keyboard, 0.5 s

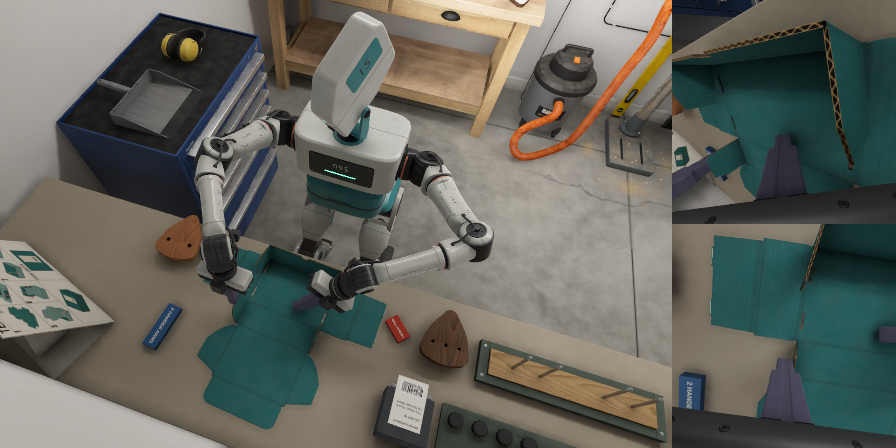R -249 1084 420, -3 100 -5, 93 1 -37, 0. L -78 1133 419, -66 75 0, 72 63 -29, 0. Base. Camera 1151, 2 85 52, 100 -3 0

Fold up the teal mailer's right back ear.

R> d45 f36 s20 k9 j4
